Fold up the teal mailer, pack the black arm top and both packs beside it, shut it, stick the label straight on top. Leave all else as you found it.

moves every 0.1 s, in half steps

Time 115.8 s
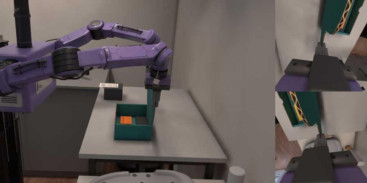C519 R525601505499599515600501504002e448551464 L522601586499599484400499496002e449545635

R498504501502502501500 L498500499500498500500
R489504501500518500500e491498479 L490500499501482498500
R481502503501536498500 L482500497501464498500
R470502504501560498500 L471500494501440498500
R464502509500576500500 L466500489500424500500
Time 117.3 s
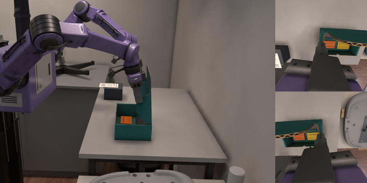C519 R509602515524597503517499401002e433528462 L507603575525597499491501400002e433520625

R465526522511552461500 L466522474494448461500
R459534512509532451500e433434542 L459530483495468451500
R456540502505512445500e426432557 L455538492499490444500
R455542496502498447500e427436586 L457538499503502445500e390462339
R462538494498492456500e443452588 L464534505506508454500e409484349
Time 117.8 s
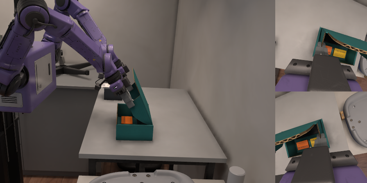C519 R502609518556583500494504400002e420514473 L500609571555583504513495401002e415508602

R469534492496490468500e470476558 L471530507507508467500e442500393
R482524497497494481500 L482522505506506479500e472506443
R492516498 L493514502503504488520e488504474
hold
R500502500500500500500
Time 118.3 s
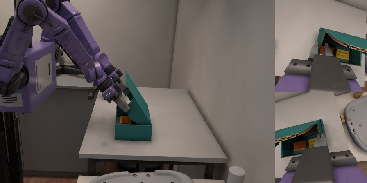C519 R498613517568573502499503400002e416511480 L496613572568573503508497400022e407509589

hold
L498498499
L490490497e503492534
L478476498498500499503e505484580
L464456503488500507500e509482658
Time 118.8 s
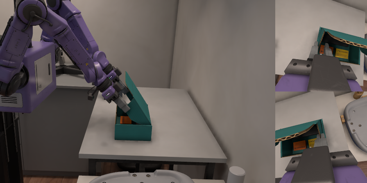C519 R498613517568573502500502400002e416511480 L495612572568573503508497400023e408508593

L455440513474500518503e507498724
L459442522459500530500e511530762
L471456529445500541500e516574768
L485470531437502547500e527624758
L495476532432502550503e529670736
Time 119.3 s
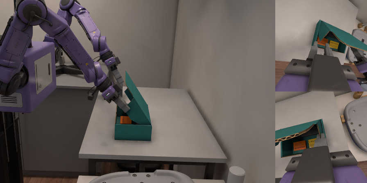C519 R498613517568573502500503400002e416511480 L487601576549584478512468406029e411515641

L500478531431502549500e526694700
L501480534431500549500e514684645
L503480528431500549500e505650595
R502502499 L505480520431500549500
L509480511431502549500
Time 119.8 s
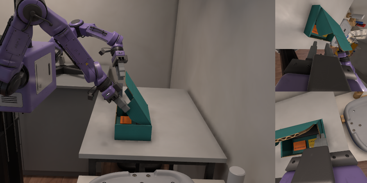C519 R498613517568573502500503400002e416511480 L488597582520576438529435430029e414548671

L512482503431502549500
L515482498431502549500
L516482494431500549500
L517482490431500549500
L518484486431500549500
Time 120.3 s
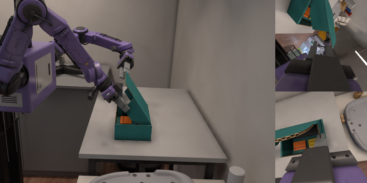C519 R498613517568573502500502400002e416511480 L490593581498541409554424465029e418559673

L519484482431502549500
L518484480431500549500
L519480470433500548500
L516480457433500548500
L511480445448500538500
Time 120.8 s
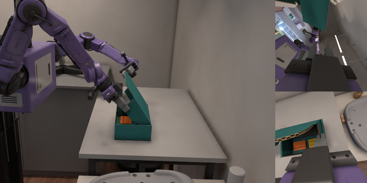C519 R497613517568573502500502400002e416511480 L494590576491493401579438498029e428566669

L505484437466500524500
L500488448
L499492466
hold
L499500496
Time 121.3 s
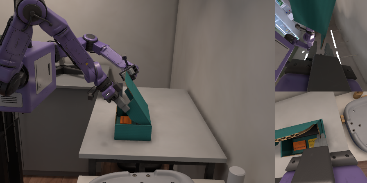C519 R497613517568573502500502400002e416511480 L494588568492482402583444504029e433568666

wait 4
L502502499
L504502499
hold
hold
hold
L504500499500502500500
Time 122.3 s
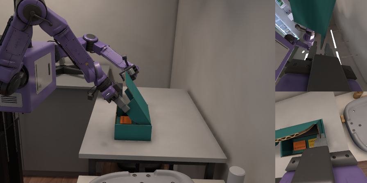C519 R497613517568573502500502400002e416511480 L494588568492482402583444504029e433568666

L507498498501502502471
hold
L506498500499502502500
hold
R502502501500500500520
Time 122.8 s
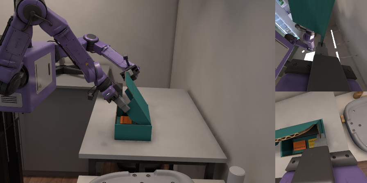C519 R498613517568573501500502400002e416511480 L495588568491482402583445502002e434568665

L500500500500500500500
hold
hold
R498496499
R488484499
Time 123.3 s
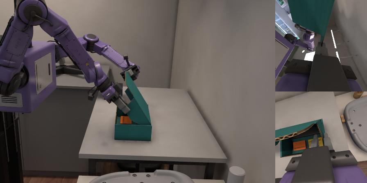C519 R498613517568573502500502400022e416511480 L495588568491482402583445502002e434568665

R474470497e469488475 L498502499501500498500
R461452483e455488438 L494506500501500488500
R458444466e451498398 L488510499501500475500
R470448436e455516368 L478520498502500453500
R488462414501500502495e466540350 L469528498503500435500
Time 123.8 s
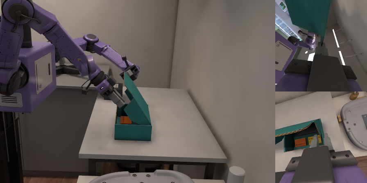C519 R491605513568573502500503400022e408510467 L494589568489484402577436502002e434569665

R513480408503500511500e486564345 L465540499502500416500
R533496418506496522494e509582361 L463546498504500404500
R550516447511494536500e542580406 L467554499503500397500
R562530479514492547496e571572453 L471556498504500393500
R569538506516490554500e596566491 L477558500504500393500
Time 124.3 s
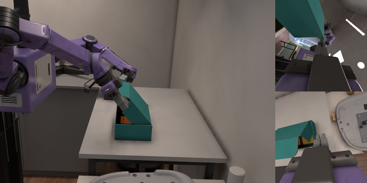C519 R496603499558581506501507400007e411524442 L487596567483493402530405502002e432571667

R571540519515488558500e608566513 L483560502505500391500
R570542523517488559500e612570529 L491558502504500393500
R565546526518488557493e611574543 L496556501504500393500
R546556537519488553500 L502554501506500396500
R524566548516490546500 L506550502505500400500
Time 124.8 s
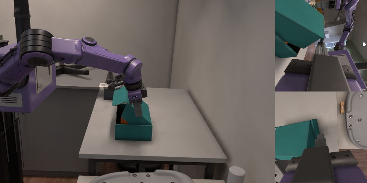C519 R511613503517596521503521402000e433538448 L484609567484510402451413499002e430574668

R496574559513492535500 L508544502505500406500
R478576558508496523500 L510536501504500416500
R476568543505498512500 L508526500503500437500
R483556524 L506516502501500457500
R494544509 L502508501500500477500
